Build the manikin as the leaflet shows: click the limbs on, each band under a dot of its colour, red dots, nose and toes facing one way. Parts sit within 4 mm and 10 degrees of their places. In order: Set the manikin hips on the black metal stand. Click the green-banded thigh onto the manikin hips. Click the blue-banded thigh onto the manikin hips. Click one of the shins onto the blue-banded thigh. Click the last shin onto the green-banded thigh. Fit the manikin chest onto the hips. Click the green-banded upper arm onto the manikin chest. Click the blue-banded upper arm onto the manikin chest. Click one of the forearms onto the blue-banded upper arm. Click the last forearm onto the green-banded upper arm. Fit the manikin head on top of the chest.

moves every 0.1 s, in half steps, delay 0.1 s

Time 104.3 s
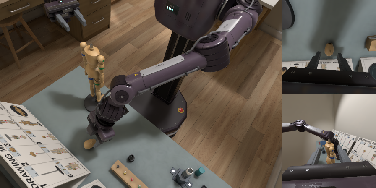C554 R464616397560500420420500440050e459605527 L482692328468594490554510416052e570597363

hold
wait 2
L506500501
hold
hold
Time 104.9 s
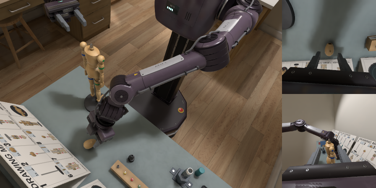C554 R464616397560500420420500440050e459605527 L482692328468594490554510416052e570597363

hold
L496516498501500502500
L489534495501502502500
L488540496503502500500
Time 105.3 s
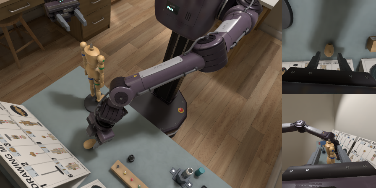C554 R464616397560500420420500440050e459605527 L481696327467594491553511416052e568601364

L491536497
L494530499e476548532
L497520500498500501460
L503508500498500501460
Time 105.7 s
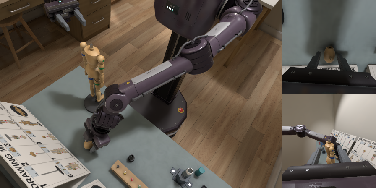C554 R464616397560500420420500440050e459605527 L478703326467594492553511416052e563610370

L504500502500500500460
hold
L507498503500500500460
L507496503500500500490
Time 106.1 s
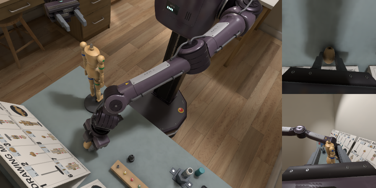C554 R464616397560500420420500440050e459605527 L478703326467594492553511416033e562610370

L506492501500500500490
L506472501498500501490
L507448503
L514424502495498506500e543452460
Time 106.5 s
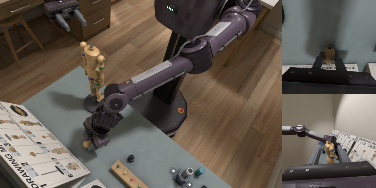C554 R464616397560499420420500440050e459605527 L478698326467594491553511416033e565605367

L519408503489498512500e569446442
L524404503482498520500e591456442
L525410504477498526500e600480447
L526408506470498531500e602486458
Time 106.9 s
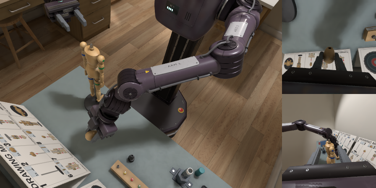C554 R464616397560500420420500440050e459605527 L482678327454586478553507416033e586596354

L527396511465498537500
L527390518462498543500
L523388526460498545500
L520390535460496545500
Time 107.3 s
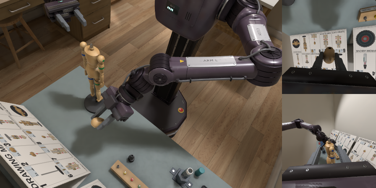C554 R464616397560499420420500440050e459605527 L488653330432559455554498416033e608591349

L514388544460494545500
L507388551462492543500e514480502
L498392560465490541500e476464507
L490398570467486537500
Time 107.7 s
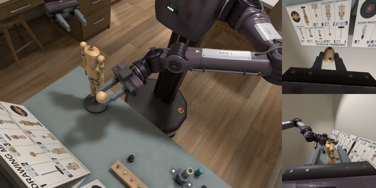C554 R464616397560500420420500440050e459605527 L489628341423519439561494421033e613586349

L485408576472482534500
L478416581476480529500
L475424583480478524500
L474434582485478520500
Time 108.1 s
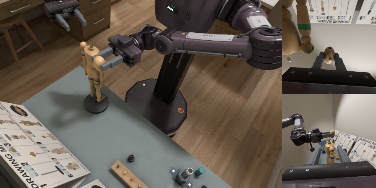C554 R464616397560499420420500440050e459605527 L485609359432491427573495432033e593580354

L475448576490478517500
L480466565494480512500
L483488553497482509500
L489508537497488507500
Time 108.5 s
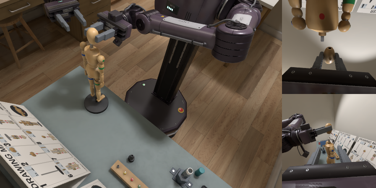C554 R464616397560499420420500440050e459605527 L479602373446481418583499445033e574585362

L498522518498494504500
L502522503
L504512499
L504502499
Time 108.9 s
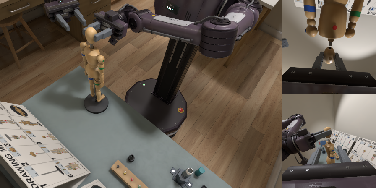C554 R464616397560500420420500440050e459605527 L478606376448479417585500447033e570586364

hold
hold
hold
L502498499502498499500
L500502497502498496500
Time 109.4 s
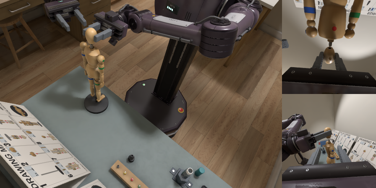C554 R464616397560499420420500440050e459605527 L478606376448479417585500447033e570587364

L502504499
L503506500
L504508502
L504508502
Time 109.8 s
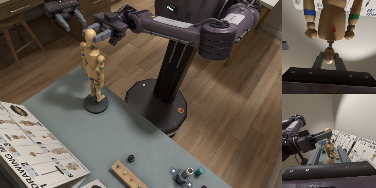C554 R464616397560500420420500440050e459605527 L478608375448481417585499448033e570588364

L503508500
L504508499
L506508501
L504508502
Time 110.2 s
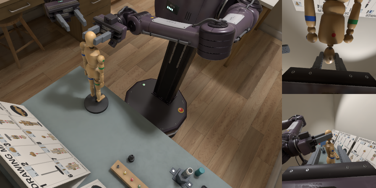C554 R464616397560500420420500440050e459605527 L478610375448481417585499448033e569588365

L503508500
L503506500
hold
hold
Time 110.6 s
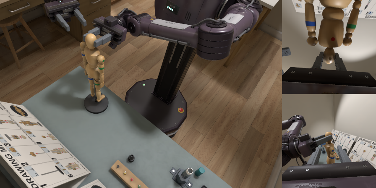C554 R464616397560500420420500440050e459605527 L478611376448481417585499448033e569588365

L504500499500500500516
hold
hold
hold
hold
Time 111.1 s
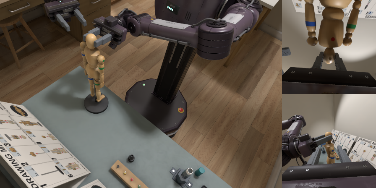C554 R464616397560500420420500440050e459605527 L478612375448481417585499448045e569588365

hold
L503496500
L504478502
L503456500
